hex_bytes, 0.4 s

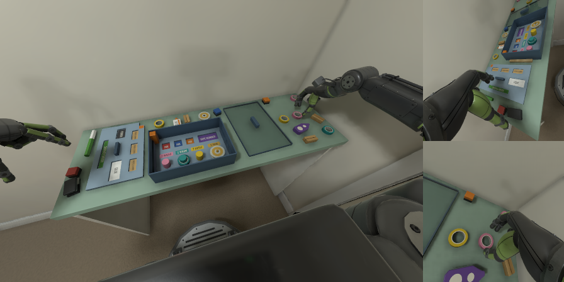R 411 415 516, -10 100 0, -2 0 100, 50, tips 15 14 125, 24 79 126, 6 79 125, -10 40 66, -22 39 59. L -423 296 181, 0 100 0, -48 0 -88, 96, tips 15 12 123, 24 -105 124, 6 -106 125, -10 -40 66, -21 -39 60. Base. Head -15 52. Camera 1263, 0 79 62, 100 0 0

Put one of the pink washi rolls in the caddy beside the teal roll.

8027FB83480080080079F800800800800800800800800800800800800800800800800800800800800800000800800800800800800800800800800800800800800800800800800800800
